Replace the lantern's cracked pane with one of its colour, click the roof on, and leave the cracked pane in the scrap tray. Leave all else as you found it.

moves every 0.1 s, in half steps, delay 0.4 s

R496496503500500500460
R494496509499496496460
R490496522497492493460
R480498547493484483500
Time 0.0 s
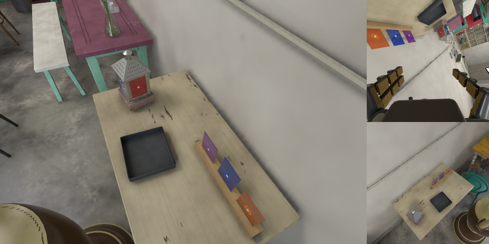C552 R508606243503507600408462506132e463508198

R471496571489474474460
R463496593485466466460
R459494602483460463460
R455496606483458463460
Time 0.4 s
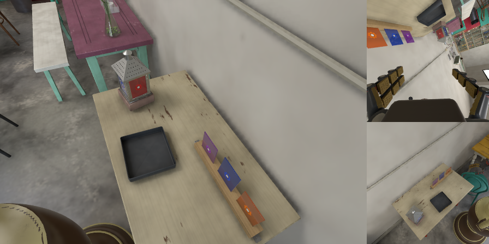C552 R507606245501508600406465504130e463507200

R455496604482460461467
R455496604482460461500
R457494604484460460500
R457496604484458460500
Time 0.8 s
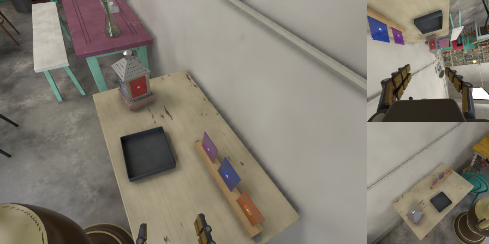C552 R499605265478522595403489480094e463502214

R457496604484460458500
R457494604486460458500
R459494604490460459500
R459494604492460459500
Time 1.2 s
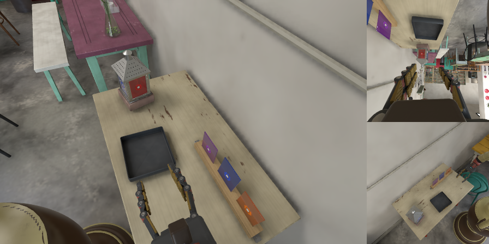C552 R490605287460541582413512452066e456494232

R461494603494460456500
R461494601496458456500
R461494601498458458500
R461494601500460457500
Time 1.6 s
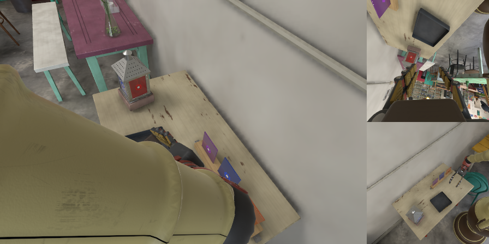C552 R482605309453561564438528427066e445487247

R462494601502460457500
R462492601504458458500
R462492599506458458500
R462494599508458458500
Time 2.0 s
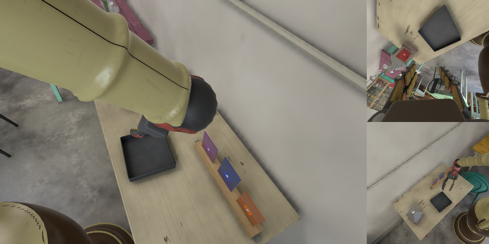C552 R474605331458578547474539412066e435484257

R462494599510456459500
R464494599513456461500
R466494596513456461500
R466492596515456462500
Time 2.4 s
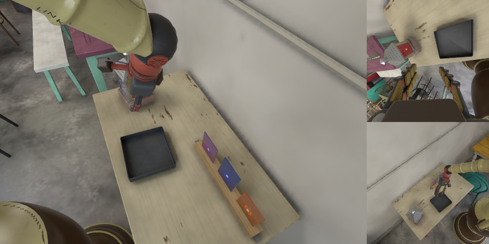C552 R466605353470588537515543411066e427483266

R464492597515456462500
R465494594515456462500
R466494596515454462500
R466494596515454462500
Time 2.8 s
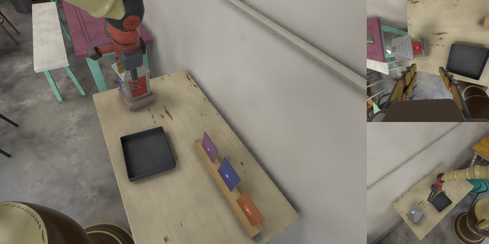C552 R459604374484592536554539426066e422484273

R464492597515456462500
R465494592516458464500
R468494586514460467500
R474494566511468473500
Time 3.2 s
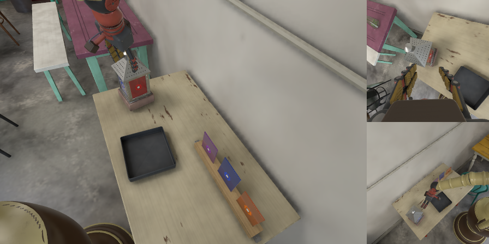C552 R451604395495591541584526452066e418487282

R484494544509478482500
R492496522506488491500
R497496507
hold
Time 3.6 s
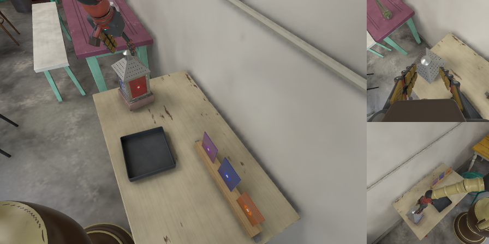C552 R444603414504587549598506482066e414491291

hold
hold
hold
hold
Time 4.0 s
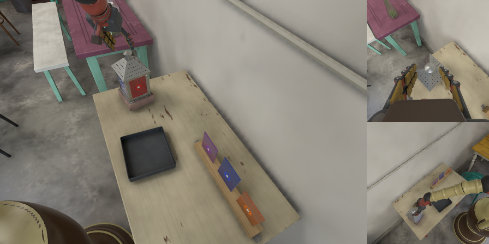C552 R443603419505585552599500489066e413493294

R497494494
hold
hold
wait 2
R500502500
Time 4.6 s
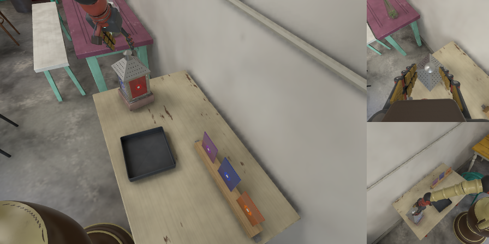C552 R443603419505585552599501489066e413492294

R503510504500500498500
R506526511
R507536517
R508538519502500500500
R507530515502498500460
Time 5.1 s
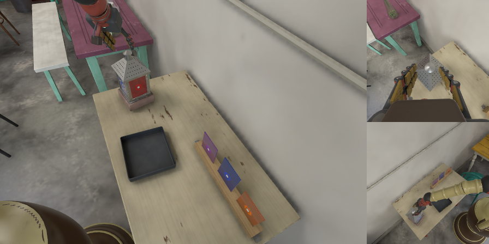C552 R443603419505585552599500489066e413493294

R504520509502498500460
R501512506502500498460
R498504502
R496500499500500500460
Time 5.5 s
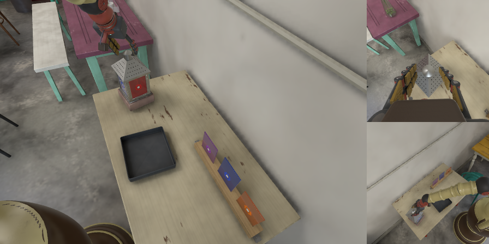C552 R445611423506585552599500490066e415497300

R498496498500500500460
R500496498500500500460
R499496496500500500490
R499496496500500500490
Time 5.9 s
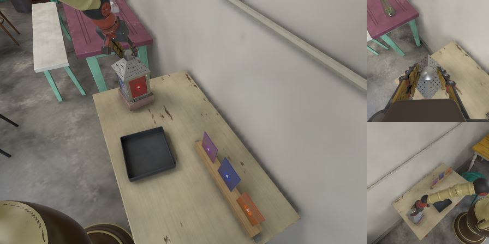C552 R445614425506585553599499490047e416499302

R499496496500500500490
hold
hold
hold
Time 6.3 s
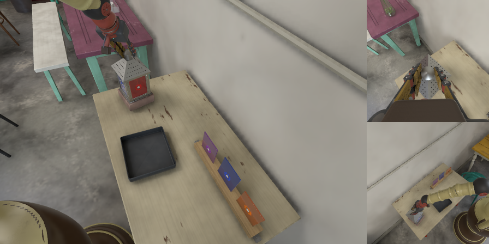C552 R445614425506585552599499490036e416499302

hold
R499488496
R499478496
R500466498
R498462498
R498460498
R497468496
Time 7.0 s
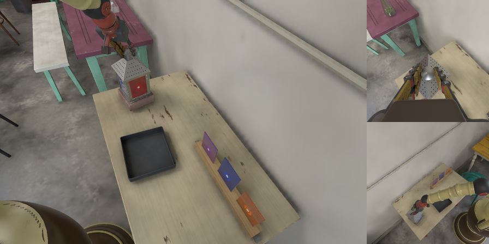C552 R445613425506585552599500490036e416499302

R499480496
hold
R498496498
hold
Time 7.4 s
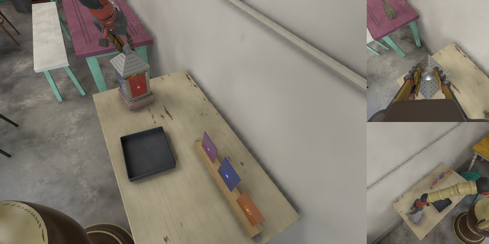C552 R445607425506585552599499490036e415497300

R499496496
R511496494498502500500
R526496489496504501500
R552496484492508502500
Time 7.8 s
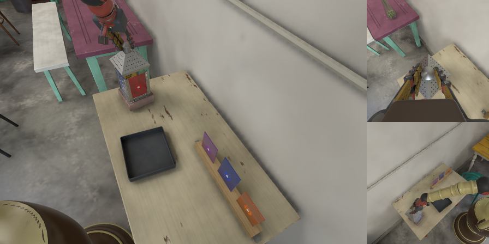C552 R445606425506585552599500490036e415496299

R575496479487510505500
R593494476483514505500
R603496472482516503500
R605498472482516503500
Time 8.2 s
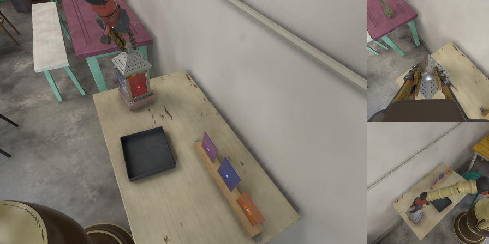C552 R449606424506586550599500488036e416497300

R603500472484516503500
R599514473486516503500
R595532474490514500500
R583556476498512498500
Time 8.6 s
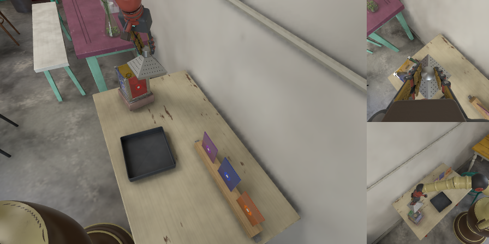C552 R466606420507591540598501479036e424500303

R568572481506510497500
R548586485511508494500
R533594490515506491500
R523600492518504490500
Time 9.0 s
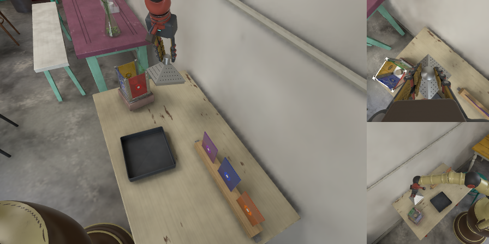C552 R490612414509595529595501468036e434507307

R519600492521504492500
R517596493519504492500
R513588495517502493500
R507574495511502496500
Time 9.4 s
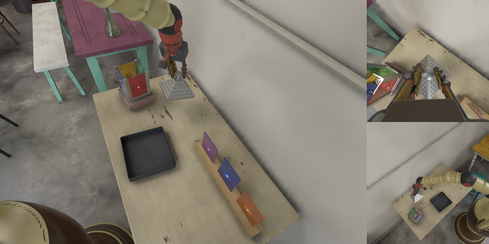C552 R500631412514592536593500463036e441514309

R503558493
R499538496
R497524496502500500530
R497510496
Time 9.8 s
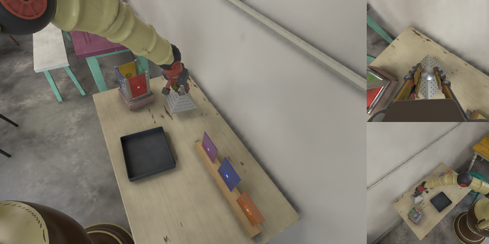C552 R504651411519587546592501461036e445522311

R497506494500498500500
hold
R500496500
hold
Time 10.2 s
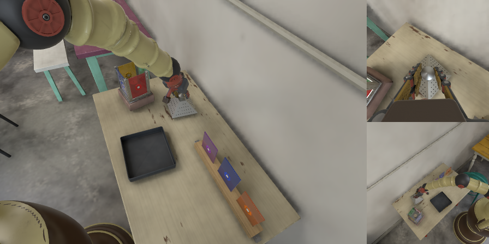C552 R505659411520586548592501460036e447528313

hold
hold
R497496496
hold
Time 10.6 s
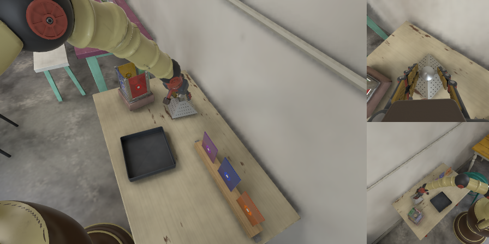C552 R505660411519586548592501461056e448530313

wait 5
R499494496
hold
hold
hold
R497484493
R491470487
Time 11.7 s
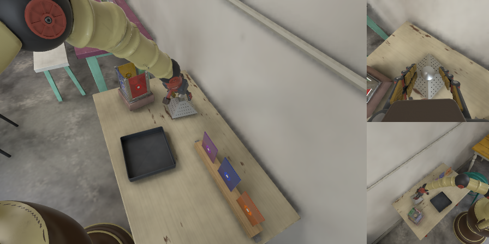C552 R504660411519586548592501461066e447529313

R480444481500496500500
R465428478500490500464
R441422491498478498500
R415432502496466499500
R405438514496458501500
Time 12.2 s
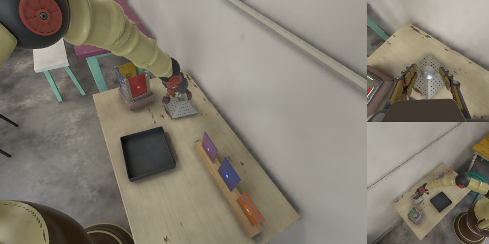C552 R504657410519586548592501461066e447527312

R401440517496456501500
R401440515496456501500
R399442513496456501500
R397448514496456501500
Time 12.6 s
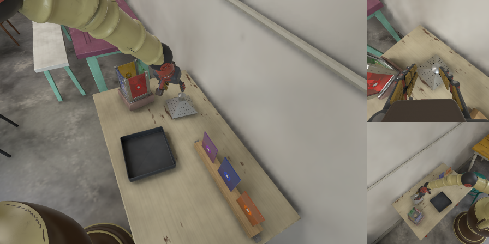C552 R495645408515586549596500471064e440516306

R393454515496454501500
R389466515496452501500
R389476517496450501500
R393488515496452501500
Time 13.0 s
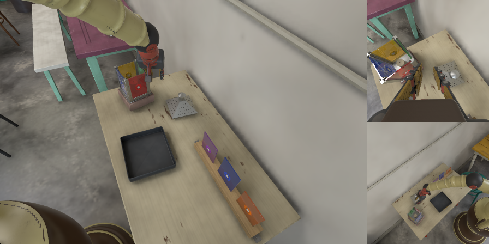C552 R475633412500587549600499502033e432510303

R405494512498458500500
R428496508498468502500
R454498505498480502500
R478496500500490502500
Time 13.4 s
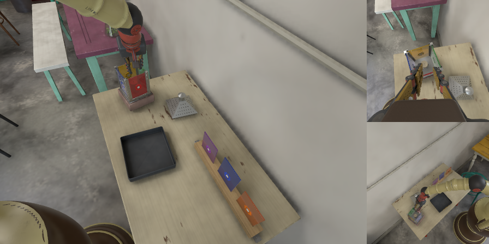C552 R450624416484589543592499538030e426507304

R491496498
hold
R500496498500500500500
hold
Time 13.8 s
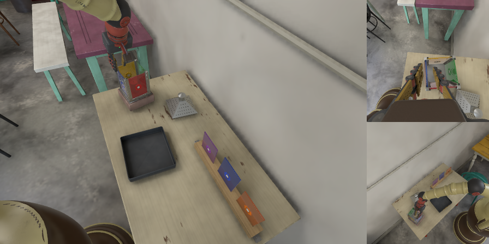C552 R436624418475590536582500558030e422509307

hold
R497506496
R497518494
R497538494
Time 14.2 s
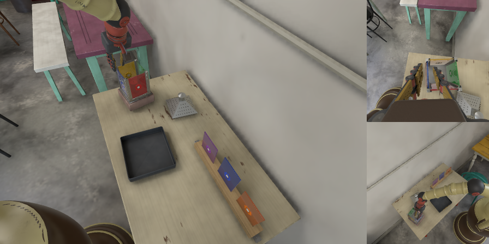C552 R434624418473590536580500560030e422509307

R497550496500498500500
R497552496
R497542496500500500470
R497528496
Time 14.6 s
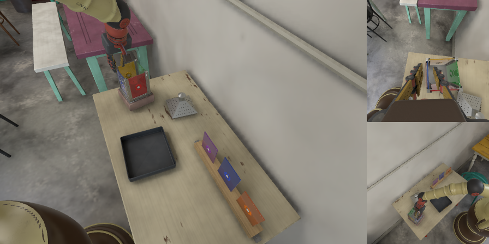C552 R434626418473590536580500560030e422510308

R497520494
R499510496
hold
R500496498
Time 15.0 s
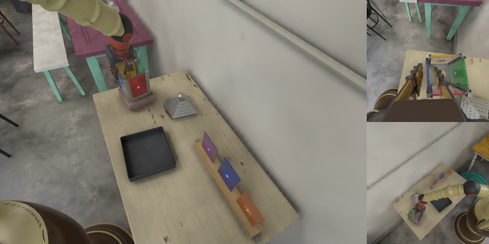C552 R434637418473590535580501560030e423515312

hold
hold
hold
hold
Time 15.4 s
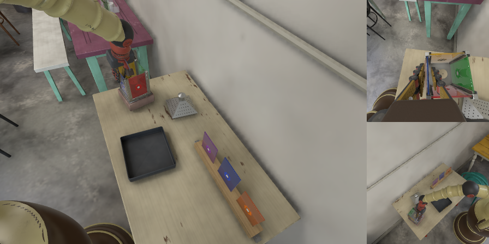C552 R434640418473590535580500560014e424516313

hold
hold
hold
hold
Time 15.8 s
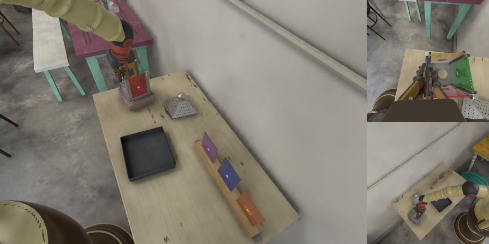C552 R434640418473590535580500560003e424516313

Re507480527
Re507480527
Re507480527
Re507480527
R498492498
R497482496
R499464496
R499438496
R499414496
R498396498
R498388498
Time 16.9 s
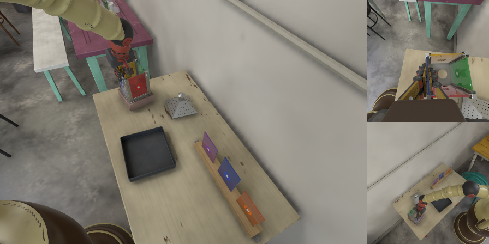C552 R434639418473590535580500560003e423516312

R498384498
R502390491500500498500
R516412464497502493500
R528440433495504487500
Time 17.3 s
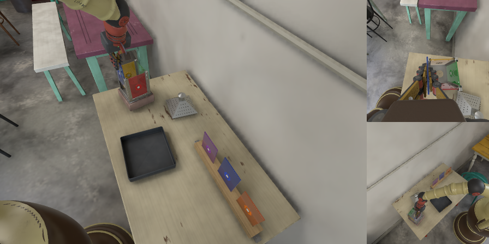C552 R434621418473590536580500560003e421508307

R538466411495504483500
R544486400492504479500
R547498397492506477500
R547504397492506477500
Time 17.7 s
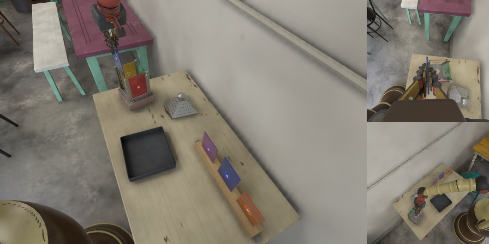C552 R436602413477591535581498559003e419500299

R547514397495508476500
R546526399499508476500
R543540404505506475500
R540552413511506473500
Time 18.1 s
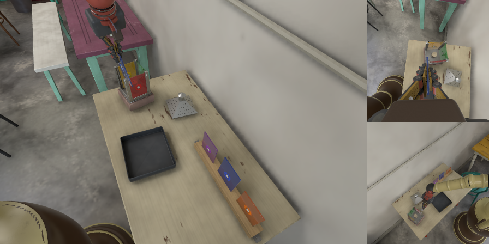C552 R446599393492594532582488556003e415491284

R538568421515506475500
R532572433518506476500
R521558451515504483500
R509538472511502492500
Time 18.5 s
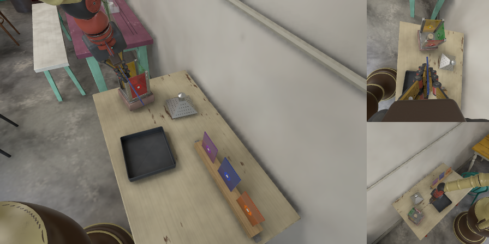C552 R455606373509594534581473552003e412486270

R506526480507500495500
R508526480507502493500
R510526478508502490500
R508526476509502492500
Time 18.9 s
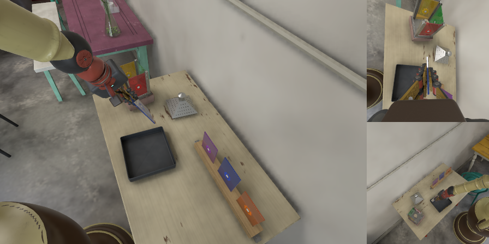C552 R461619362523586545578456545003e410487263

R514542467514502487500
R521566453521504482500
R526582444524506479500
R528578444522506479500
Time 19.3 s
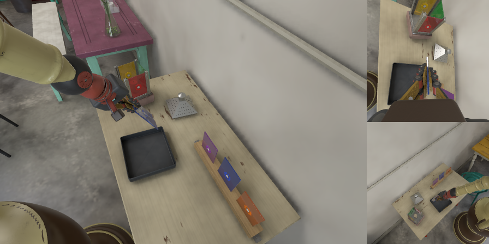C552 R463626359527583549576450542003e410490263

R520560457517502484500
R513538471512502488500
R505516483
hold
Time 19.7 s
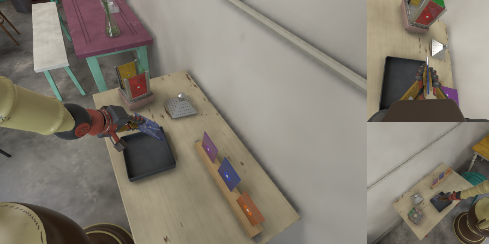C552 R467640350537571560570436532003e410503259

hold
R500496498
hold
hold
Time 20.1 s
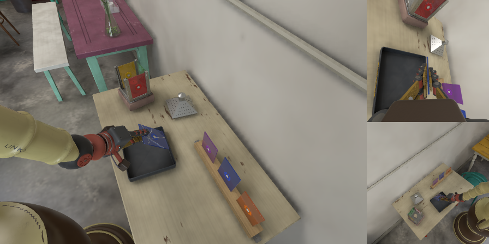C552 R469647345543563565566429526003e413510262

hold
R497506494
R497516493
R494532491
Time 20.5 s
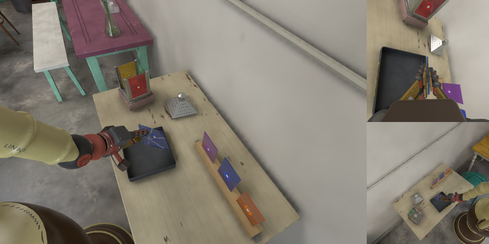C552 R469648345543564564566429526003e414510262

R494542491502498500500
R494542491
R499532494
R501520496
R504514497500500500534
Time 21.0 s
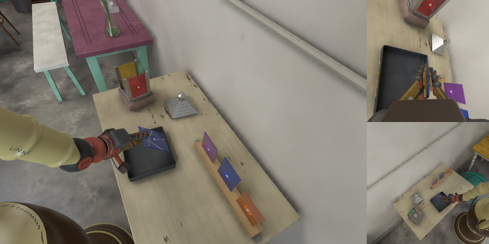C552 R469651344543564564566429526003e415512264

R502506498
hold
hold
hold
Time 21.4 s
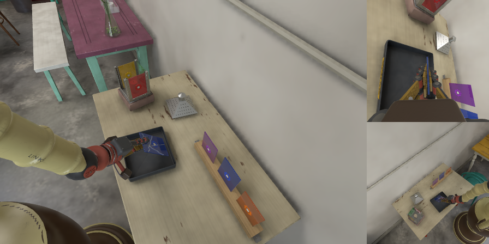C552 R469659344542563565566429526003e419518268

hold
R500498498
hold
hold
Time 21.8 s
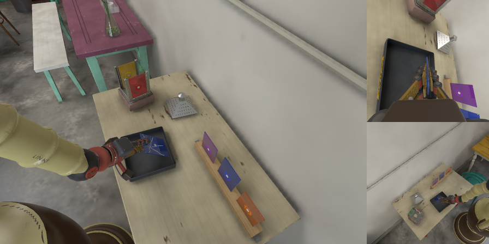C552 R469661344542563565566429527009e419519269

hold
R497496496
R491502496
R484512493
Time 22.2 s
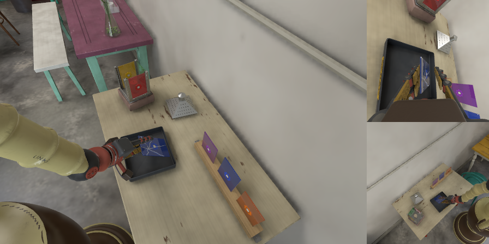C552 R469661344542563565566429527040e419519269

R478522490e506516521
R475528488
R473526487
R471520485
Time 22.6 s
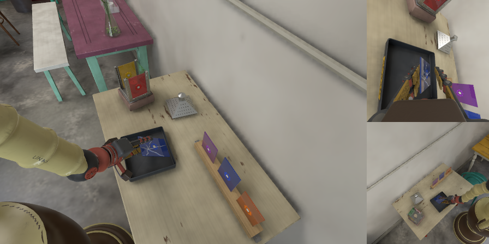C552 R468662343542563565566429527040e419519269

R469502486
R469492486
R473488487
R475490488
